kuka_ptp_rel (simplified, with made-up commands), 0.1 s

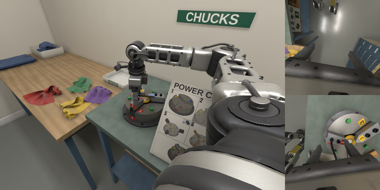R joints 77 79 -77 98 -92 90 -13, 406 -438 1003, 0 0 -100, 52 -86 0, 72. L joints 154 38 -118 95 138 -103 50, 357 188 1307, 0 0 -100, 0 100 0, 110. Torso joints 469. Base. Head -53 36. Camera 93 -70 1358, 49 -65 -58, -79 -61 0

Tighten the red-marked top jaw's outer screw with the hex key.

R: PTP_REL {A1 -0.21, A2 1.49, A3 0.13, A4 1.87, A5 0.29, A6 -0.10, A7 -0.57}
L: PTP_REL {A1 0.05, A2 0.02, A3 0.01, A4 0.05, A5 0.02, A6 0.00, A7 0.04}
